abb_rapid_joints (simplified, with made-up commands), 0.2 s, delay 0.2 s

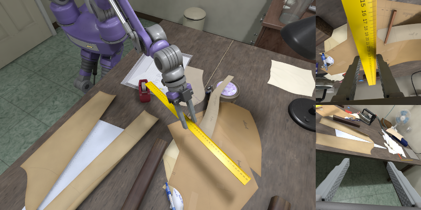R joints 6 -14 110 71 66 65, 390 -12 310, 44 82 -37, 87 -29 40, 80. L joints 62 36 120 5 52 6, 280 808 104, 22 52 -83, -92 39 -1, 33. Torso joints 270. Camera 636 888 677, -51 -30 -80, -50 87 -1
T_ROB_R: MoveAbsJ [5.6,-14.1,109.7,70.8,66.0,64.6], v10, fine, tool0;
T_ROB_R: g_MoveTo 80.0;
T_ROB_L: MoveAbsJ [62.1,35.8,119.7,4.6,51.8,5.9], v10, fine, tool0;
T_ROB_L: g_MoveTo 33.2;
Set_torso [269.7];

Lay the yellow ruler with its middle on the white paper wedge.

T_ROB_L: MoveAbsJ [58.9,32.6,120.3,7.3,51.5,0.8], v300, fine, tool0;
T_ROB_L: g_MoveTo 27.4;
